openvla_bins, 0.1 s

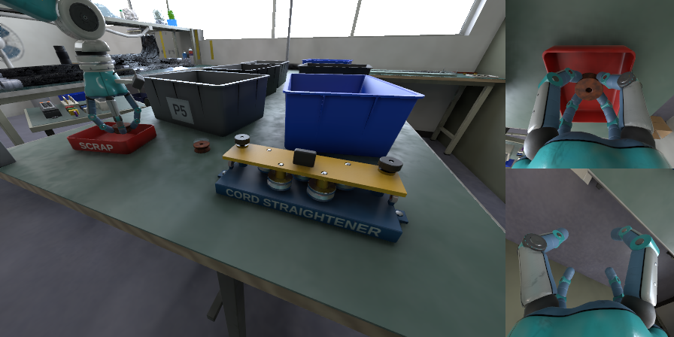R 401 -3 39, 0 84 54, 52 -46 72, 80, tips 0 -47 123, 47 0 123, 0 46 123, -46 0 123. L -333 -106 473, 0 84 55, 58 45 -68, 32, tips 0 22 123, 24 0 123, 0 -23 123, -22 0 122. Base. Head 22 32. Camera 212, 0 -84 -54

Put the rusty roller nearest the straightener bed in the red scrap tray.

128 128 128 128 128 128 163 128 128 128 128 128 128 128 128 128 128 128 128 128 134 132 128 128 128 36 128 128 128 128 128 128 128 128 128 128 128 128 128 128 128 128 128
